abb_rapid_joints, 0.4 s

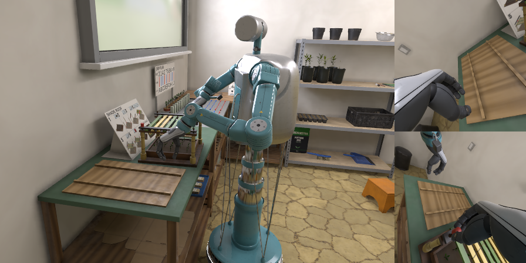R joints 55 12 -76 127 23 -105 69, 335 36 1045, 0 0 -100, 93 38 0, 9, tips 14 35 126, 22 60 126, 4 59 125. L joints 16 56 -25 121 29 -75 50, 441 330 982, 0 0 -100, -99 -17 0, 28, tips 15 -25 124, 21 -68 125, 4 -68 125. Torso joints 415. Base. Camera 342 1407 1456, -2 -95 -32, -100 1 3
T_ROB_R: MoveAbsJ [55.3,11.9,-75.9,127.1,23.0,-104.6,68.5], vmax, fine, tool0;
T_ROB_R: g_MoveTo 9.5;
T_ROB_R: Set_thumb [13.9,35.4,125.8];
T_ROB_R: Set_index [21.8,60.5,125.7];
T_ROB_R: Set_middle [3.7,59.3,124.6];
T_ROB_L: MoveAbsJ [16.2,56.0,-24.7,120.6,29.1,-75.0,50.2], vmax, fine, tool0;
T_ROB_L: g_MoveTo 27.6;
T_ROB_L: Set_thumb [14.9,-25.5,124.0];
T_ROB_L: Set_index [21.0,-67.9,125.3];
T_ROB_L: Set_middle [3.9,-68.3,125.4];
Set_torso [415.2];
Set_base [0.0,0.0,0.0];

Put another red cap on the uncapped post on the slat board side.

T_ROB_R: MoveAbsJ [54.5,12.7,-74.1,126.1,25.7,-103.4,67.7], vmax, fine, tool0;
T_ROB_R: g_MoveTo 0.0;
T_ROB_R: Set_thumb [14.2,45.0,123.3];
T_ROB_R: Set_index [21.3,55.7,124.2];
T_ROB_R: Set_middle [4.0,55.7,123.2];
T_ROB_L: g_MoveTo 27.8;
T_ROB_L: Set_thumb [14.9,-25.2,124.5];
T_ROB_L: Set_index [21.1,-67.8,125.4];
T_ROB_L: Set_middle [3.8,-68.2,125.4];
